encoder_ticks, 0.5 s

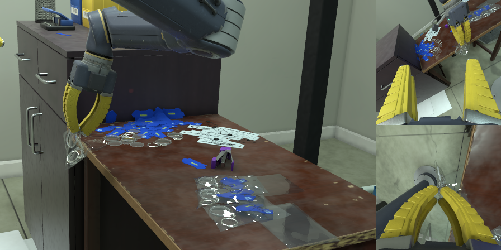R joints 68 9 -91 84 -125 94 -10, 504 87 87, -22 15 -96, 80 -54 -27, 2. L joints 22 82 -59 137 0 -23 -127, 448 288 219, 70 -54 -46, -70 -62 -35, 110. Camera -325 -728 450, 81 51 -28, 55 -84 5
2816,2147,1017,3005,623,3119,1940,2,2293,2980,1371,3602,2042,1781,604,110

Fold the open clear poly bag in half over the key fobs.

2751,2122,991,2924,628,3056,1875,5,2293,2980,1371,3602,2042,1780,604,110
